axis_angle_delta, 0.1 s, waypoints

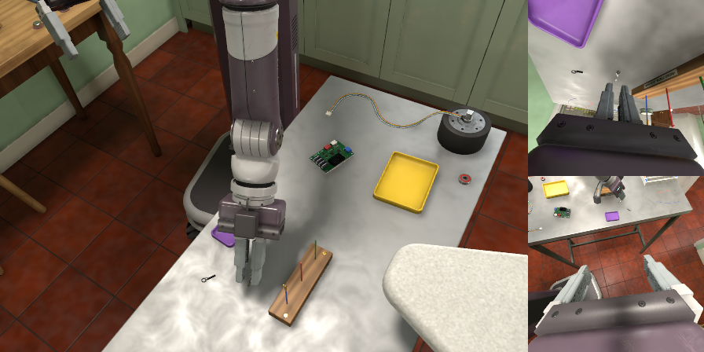R 374 -37 252, 33 57 -75, 94 -29 18, 94. L 591 326 37, 59 11 -80, -18 98 1, 14. Camera 860 522 673, -56 -30 -77, -39 92 -8

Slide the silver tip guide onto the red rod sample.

right position: 0.0 0.0 0.0; rotation: 0.47 -0.88 0.02 0.1
left position: 0.1 0.0 -0.1
